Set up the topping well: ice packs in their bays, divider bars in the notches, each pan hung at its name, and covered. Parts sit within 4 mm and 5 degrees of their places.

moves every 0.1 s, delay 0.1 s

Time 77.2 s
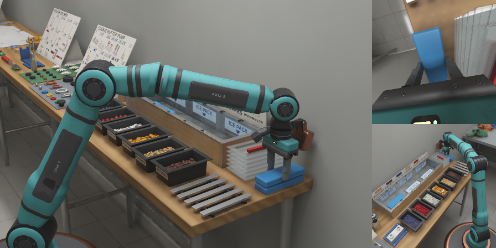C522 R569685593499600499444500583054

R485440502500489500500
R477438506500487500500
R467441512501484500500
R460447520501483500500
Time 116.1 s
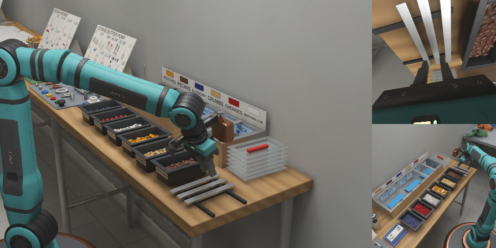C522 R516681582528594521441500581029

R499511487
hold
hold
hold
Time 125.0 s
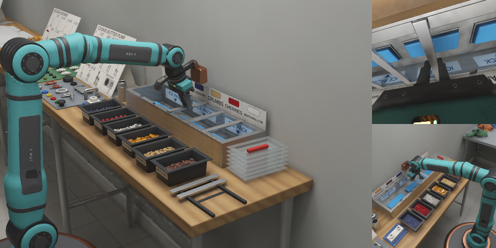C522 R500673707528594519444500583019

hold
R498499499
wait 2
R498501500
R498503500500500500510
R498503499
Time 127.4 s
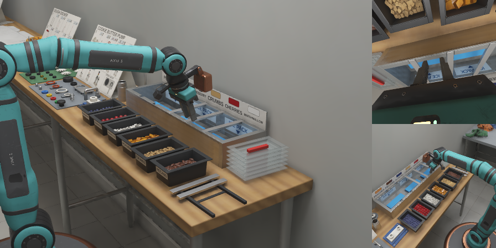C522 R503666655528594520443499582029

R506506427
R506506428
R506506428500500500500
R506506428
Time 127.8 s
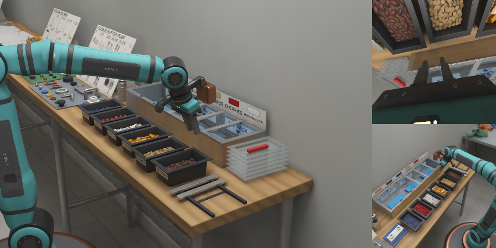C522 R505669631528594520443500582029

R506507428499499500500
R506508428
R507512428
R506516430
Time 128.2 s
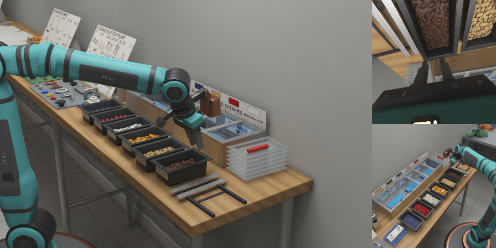C522 R508671606528594520442500581029

R506525437
R504532448
R503533465
R501527481
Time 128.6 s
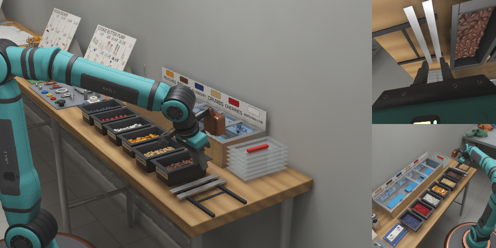C522 R510678588528594520442500581029

R500516493
R499507498500500500500
hold
hold
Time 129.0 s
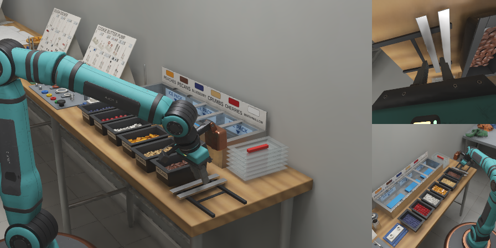C522 R510686583528594520442500581029

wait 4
R500499501
hold
hold
hold
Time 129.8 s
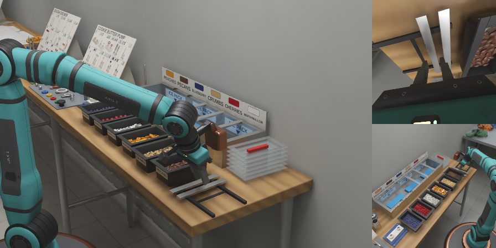C522 R510686583528594520442500581029

hold
R499502500
R499506500
R500513500499499500500
R500517500
R500517500
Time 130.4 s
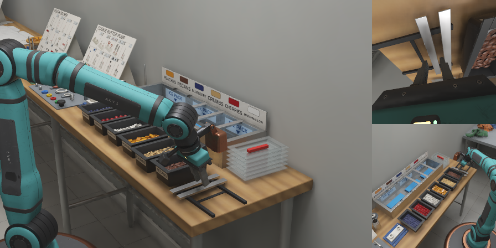C522 R510688583528594520441500581029

R499513500
R498508500
hold
hold
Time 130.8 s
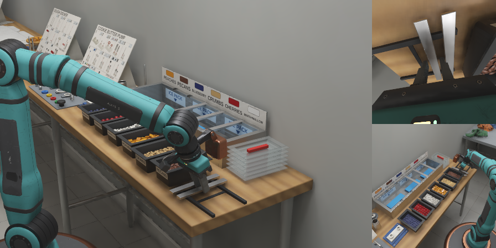C522 R510693583528594520441500581029

hold
R500499500500500500481
hold
hold
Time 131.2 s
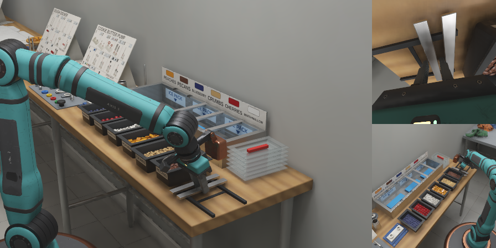C522 R510694583528594520441500581019

hold
R499496500
R499489500
R498477503
R497462507
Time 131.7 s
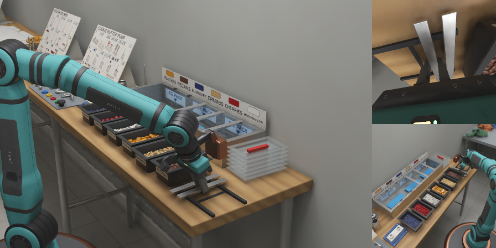C522 R511693583527594520441500581019

R495452518
R493448530500501500500
R491454544
R489463554
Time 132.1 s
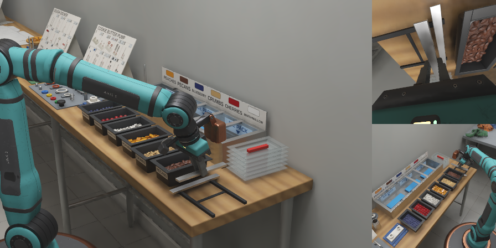C522 R509677590528594519442501581019

R487474561
R486483565
R485489567
R485493568
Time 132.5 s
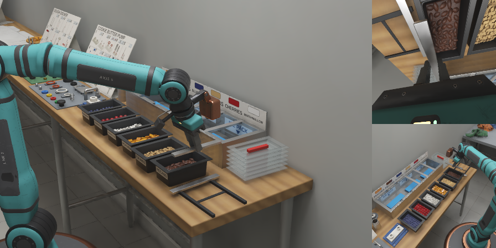C522 R506669607528594519442501581019

R486494568
R486495568501501500500
R485495568
R485495568
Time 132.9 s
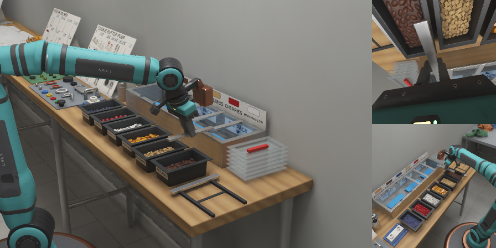C522 R501667630528594518442501582019

R485495568
R486495568
R486495568
R485495568
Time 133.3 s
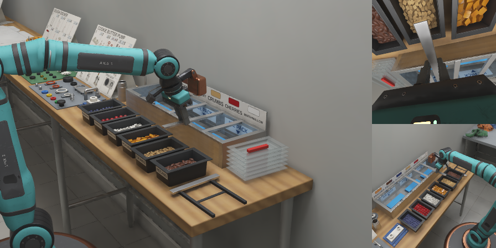C522 R496665656528594518443501582019

R485495568501501500500
R485495568
R486495568
R485496568
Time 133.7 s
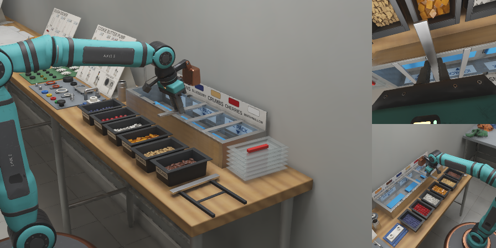C522 R492664676528594518444501583019

R485496568
R485496568501500500500
R486497568
R487500568
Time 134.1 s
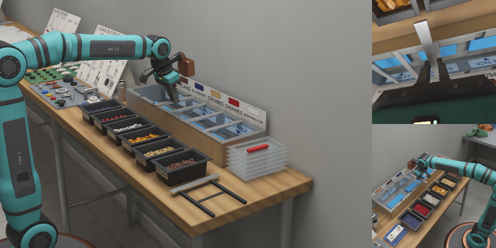C522 R487663702528594518444501583019

R489505566
R491512561501501500500
R494517549
R498518532
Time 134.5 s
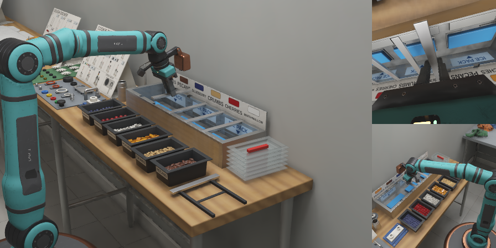C522 R484664721528594518444501583019

R500514517
hold
hold
hold
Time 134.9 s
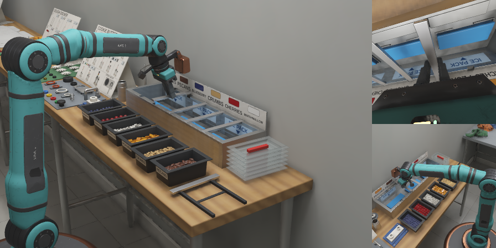C522 R483670730528594519445500583019

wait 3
R498498499
hold
hold
R501503500
R502507501
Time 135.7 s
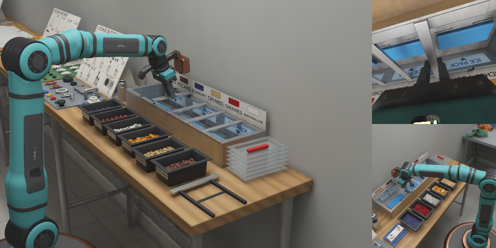C522 R483670730528594519445500583019

R502509501
R501508500
R499504499500499499500
hold
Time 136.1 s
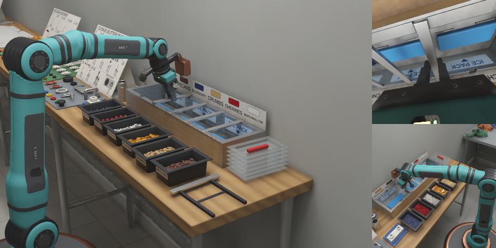C522 R484673730528594519445500583019

R499499500
hold
hold
R499501500
R499504500500500500510
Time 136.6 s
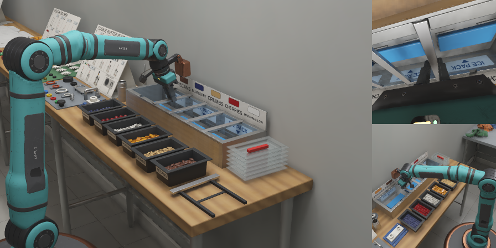C522 R484673730528594519444500583019

hold
hold
hold
R498498499
R499492499
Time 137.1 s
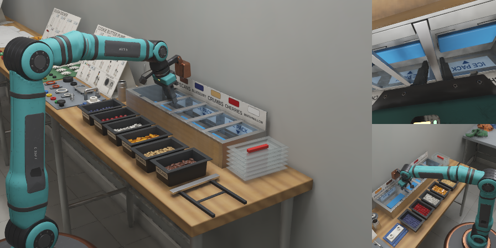C522 R484675730528594519444500583029

R499485497
R499475489
R499469477
R500470460
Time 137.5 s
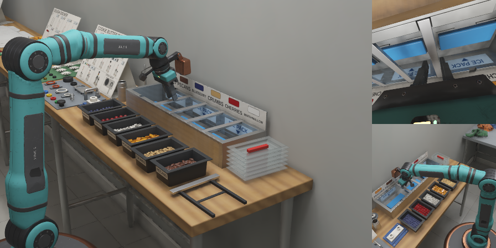C522 R484670729528594519444500583029

R502475446
R504483437
R506488433
R507493432
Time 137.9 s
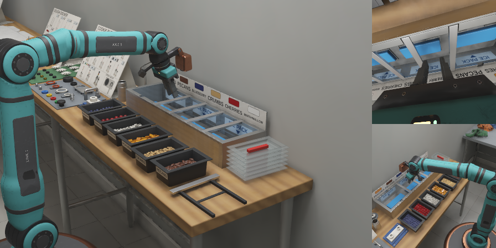C522 R486662711528594519444500583029

R509495433
R509497432
R510497433500499500500
R509497432
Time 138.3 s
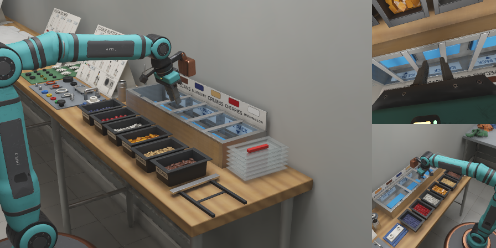C522 R489661688528594519444500583029

R510497432
R509497432
R510497432
R509497432
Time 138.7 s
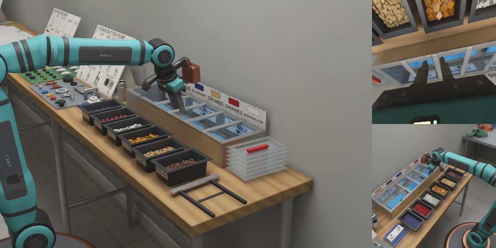C522 R493660665528594520443499582029

R510497432
R510497432499499500500
R510497432
R510497432
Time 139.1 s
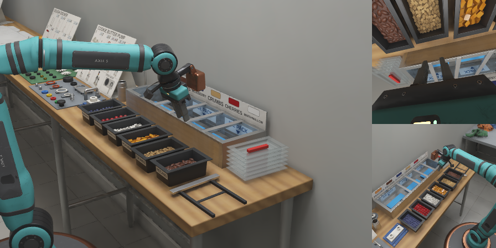C522 R497659639527594520442499582029

R510498432
R510499432
R510502432
R510509433499500499500
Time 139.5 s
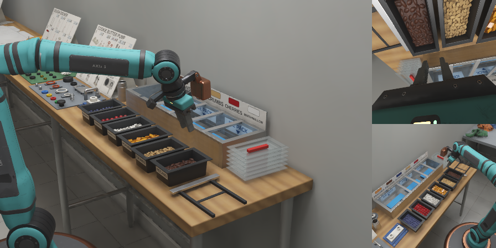C522 R500659619527594521442499581029

R510518437
R509531444
R507542453499499500500
R505551465
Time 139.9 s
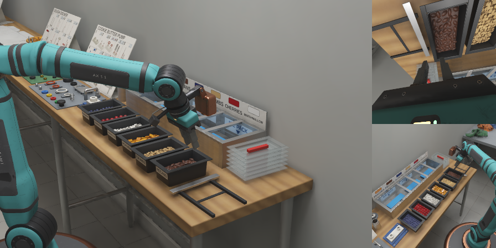C522 R503666598528594521442500581029

R503552477
R501543488
R500530495
R499515499
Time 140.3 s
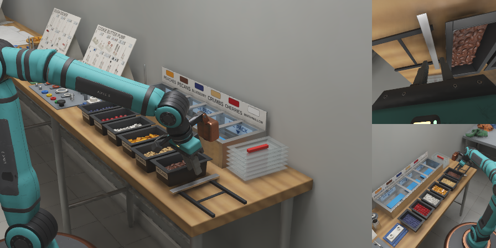C522 R505683591528594521441500581029

R499507500
hold
hold
hold
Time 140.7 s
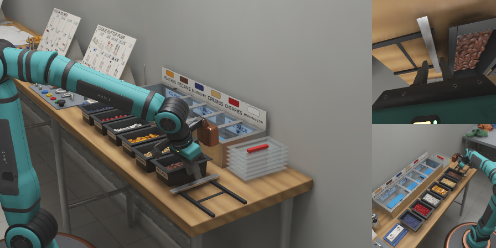C522 R505686590528594520441500581029

hold
hold
hold
hold
R500499501
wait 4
R499502500
R499506500
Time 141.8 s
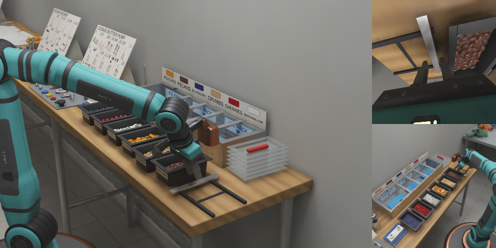C522 R505686591528594520441500581029

R499513500
R499517500
R499517500
R499513500
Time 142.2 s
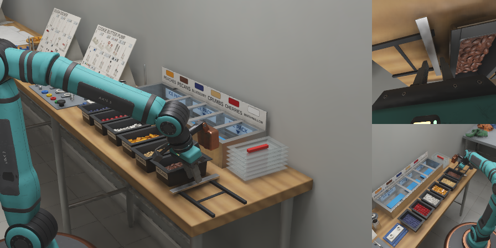C522 R505690591528594520441500581029

R500507500
R499503500
hold
hold
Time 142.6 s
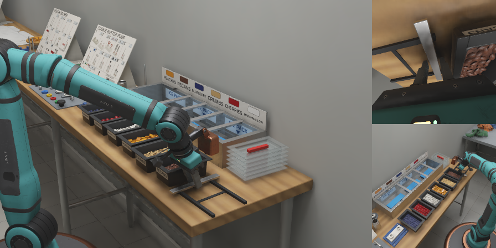C522 R505693591528594520441500581029

R499499500500500500481
hold
hold
hold
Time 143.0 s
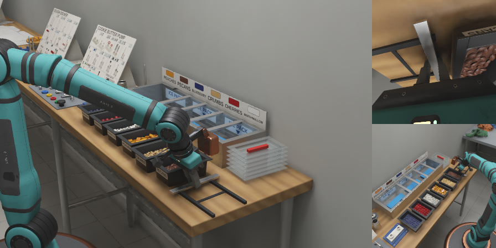C522 R505694591528594520441500581019

R499495500
R499488500
R499475502
R498459505
R496446513
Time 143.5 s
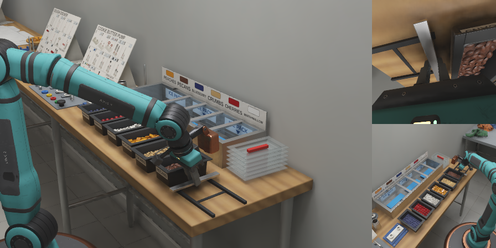C522 R505689591528594520441500581019

R493440523500501500500
R490444536
R488453548
R486467558
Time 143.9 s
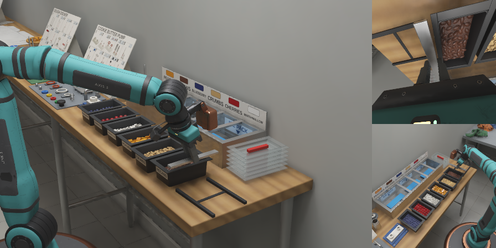C522 R503670599528594519442500581019

R484480565
R482490568
R482497569501500500500
R482500570
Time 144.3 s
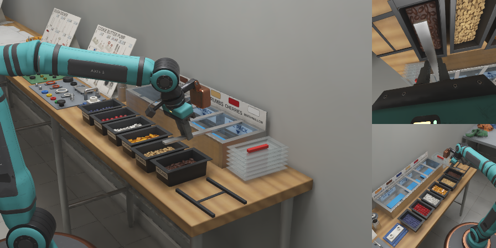C522 R498664618528594519442501582019

R482502570
R482502570501501500500
R482502570
R482502570
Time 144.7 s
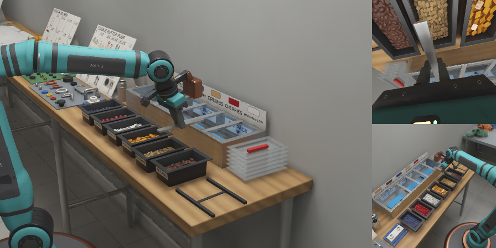C522 R492664644528594519443501582019

R482503570
R482503571
R482503571501500500500
R482502570
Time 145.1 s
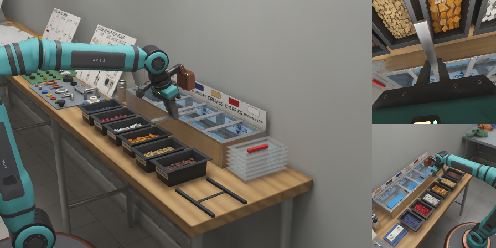C522 R487665665528594519443501582019

R481502570
R482502570501500500500
R482502570
R482503570
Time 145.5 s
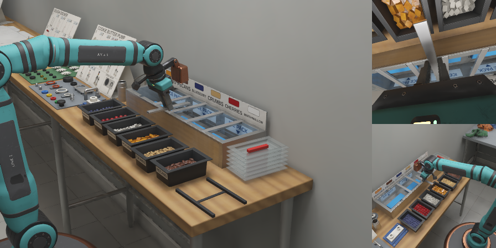C522 R481666689528594518443501582019

R482502570
R482503571501501500500
R482502571
R482503571
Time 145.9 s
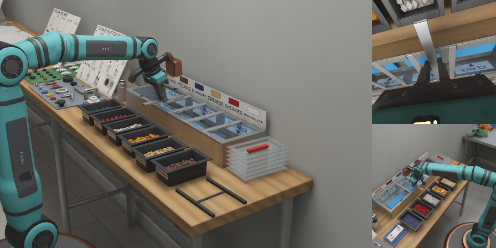C522 R475667715529594518444501583019

R483503570
R484503568
R486503565
R490504556
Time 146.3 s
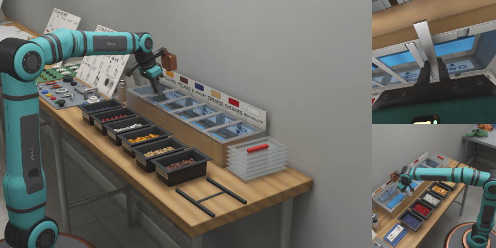C522 R470668736529594518445501583019

R495504541
R498503525
hold
R499499504
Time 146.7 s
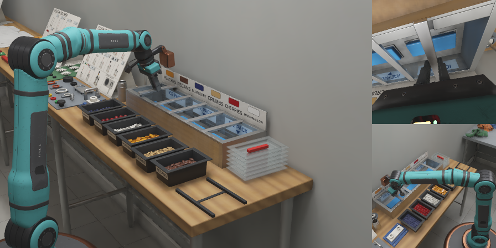C522 R468670753529594519444500583019

hold
R499499500
hold
hold
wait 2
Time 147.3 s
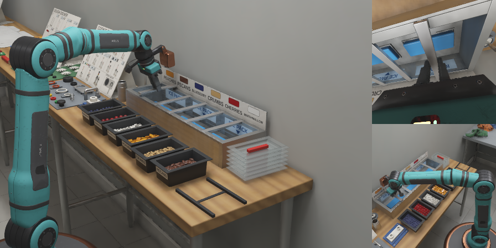C522 R468670753529594519444500583019

R498498499
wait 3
R501503500
R503506501
R503509501
